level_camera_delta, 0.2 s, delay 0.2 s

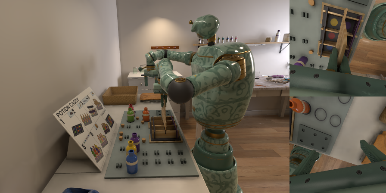R 40 291 1185, 0 100 0, -58 0 81, 110. L 98 319 854, 0 100 0, 100 0 0, 4. Base. Camera 496, -1 30 95, 100 3 0

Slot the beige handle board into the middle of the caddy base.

R500500500 L500510499500499500496 B500500500
